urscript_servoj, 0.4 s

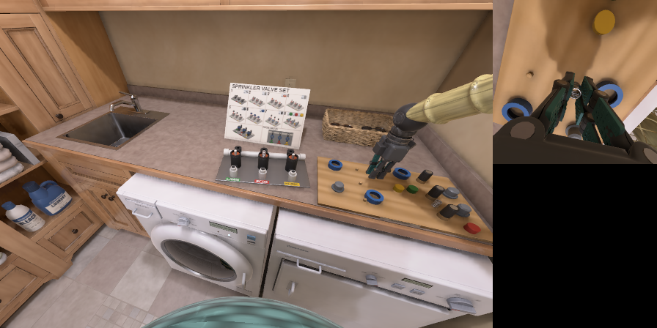R joints 150 32 0 105 -38 -48 102, 693 -445 80, 0 0 -100, -100 2 0, 14. Torso joints 660. Base. Camera 135 8 558, 76 7 -65, 10 -100 0
servoj([2.6222, 0.5512, 0.0017, 1.8398, -0.6612, -0.8309, 1.7764])
rq_move(223)
set_torso([0.660])
set_base([0.000, 0.000, 0.0000])

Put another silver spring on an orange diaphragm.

servoj([2.6166, 0.5389, 0.1704, 1.8378, -0.7089, -0.9264, 1.5397])
rq_move(255)
set_base([0.000, 0.000, 0.0001])
